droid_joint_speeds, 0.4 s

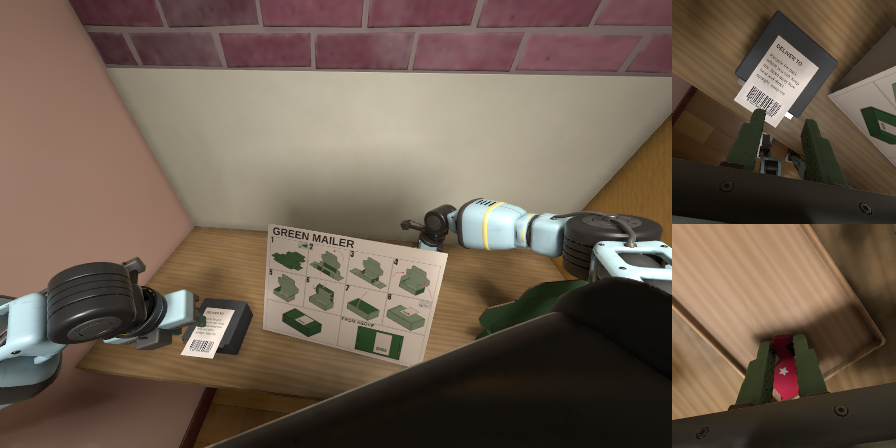R joints 81 56 -98 72 90 -58 -35, 495 -439 17, 7 8 -99, 78 -63 0, 20. L joints 76 52 -72 130 61 -89 75, 393 194 187, 28 -7 -96, 0 -100 7, 36. Torso joints 502. Base. Camera 114 -25 634, 71 -23 -67, -30 -95 0

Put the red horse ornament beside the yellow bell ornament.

[0.06, 0.06, 0.02, 0.10, -0.02, -0.07, 0.04, 0.85, 0.00, 0.01, 0.00, 0.01, 0.00, 0.00, 0.00, 0.67, 0.000, 0.000, 0.000, 0.000]
